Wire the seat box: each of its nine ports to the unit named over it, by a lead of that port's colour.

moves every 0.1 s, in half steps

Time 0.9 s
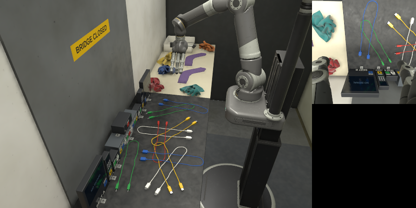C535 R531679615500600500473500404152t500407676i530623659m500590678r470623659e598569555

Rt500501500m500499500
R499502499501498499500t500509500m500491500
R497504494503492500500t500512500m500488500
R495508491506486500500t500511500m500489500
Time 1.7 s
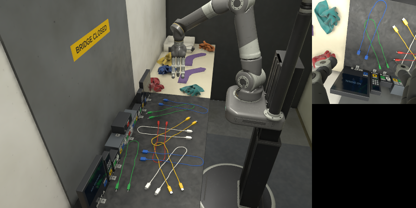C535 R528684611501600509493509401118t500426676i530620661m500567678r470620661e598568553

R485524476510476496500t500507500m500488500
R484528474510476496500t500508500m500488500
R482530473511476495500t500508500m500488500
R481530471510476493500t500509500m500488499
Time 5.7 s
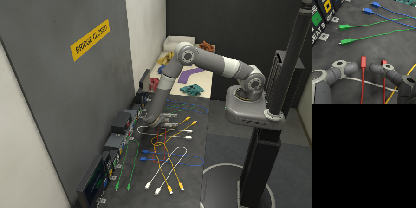C535 R492753557510568573599491495022t500476658i530625656m500521660r470625656e530620525

hold
R500500500
R501508501
R503518503499500499500
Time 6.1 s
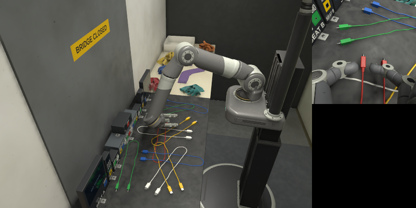C535 R493754557510568573599491495022t500476658i530625656m500521660r470625656e530620525

R503524503
R504524502
R503518500
R500514500
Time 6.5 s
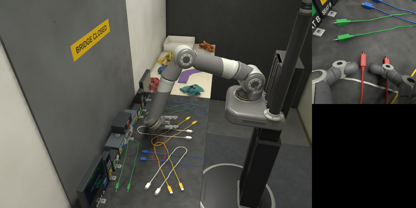C535 R493759557510568573599490495022t500476658i530625656m500521660r470626656e528624525

Rr500499501
hold
R501506499
Rr500497503
Rt500500501m500499500
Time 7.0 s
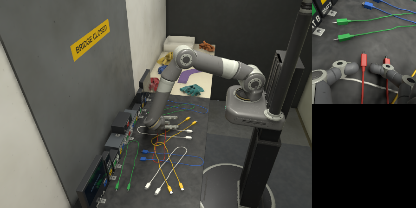C535 R493759558511568572599489495021t500477657i530625656m500521660r470626655e528624525

R501504499t500504501m500495500r500498502
R501500499
Rt500504500m500495500
Rt500504500m500495500
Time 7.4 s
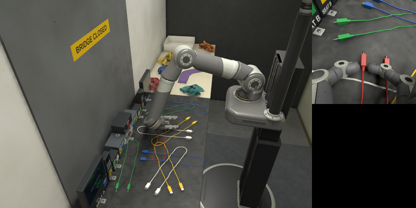C535 R493759557511568572599489496014t500480658i530625656m500517660r470626656e528624525

R501500501t500504500m500495500r500499501
Rm500495500
R500500500t500499500m500499500
R500500500t500507495i500496504m500487492r500497503
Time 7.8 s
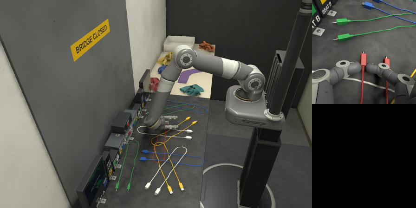C535 R493759557511568572599489495008t500482659i530625656m500513661r470626656e528624525

Rt500514491i500493506m500478485r500493506
Rt500512493i500493506m500483489r500491507
Rt500514492i500492506m500480488r500491508
Rt500515491i500492506r500493506
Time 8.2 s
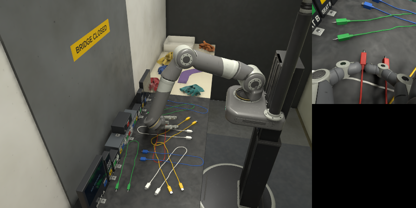C535 R493759557511568572599489495006t500483658i530618663m500511659r470623658e528624525

Ri500492506m500479487r500492506
Rt500516490i500492505m500478486
hold
Rt500516489i500495503m500476484r500492506
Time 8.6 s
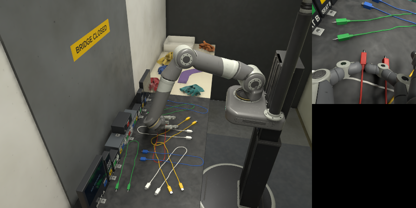C535 R493759557511568572599488495005t500483659i530608670m500512660r470622659e528624525

Ri500494503
R499492501501498504500
R497478500t500517488i500495503m500474483
R497458497501492504500t500518488m500473481r500492506
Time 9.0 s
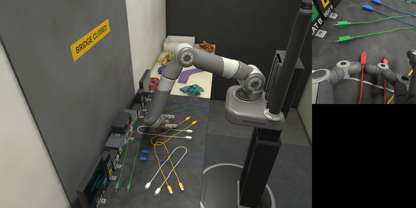C535 R493756557510568572599489496005t500483659i530602672m500512660r470616664e529622525

R496436490500482503500t500519488i500497502m500472481r500492505
R492424474500466503500t500516490i500494503m500477485r500492505
R486422459500452503500t500512492i500493503m500482489r500492505e550420480
R477438447501444501500t500511493m500484490r500492505e547432480
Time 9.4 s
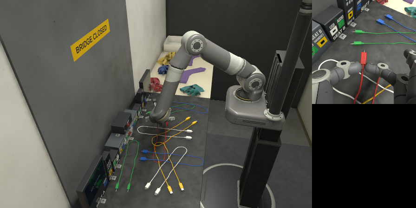C535 R490739550486568572596492527005t500483659i530596676m500511660r470606670e538606522

R471462440500440503500t500513492m500480488r500492505
R466482438500440503500t500515490m500477485r500491504
R462494437500440503500t500517488m500475482r500492504
R458506438500442503500t500519487m500472480
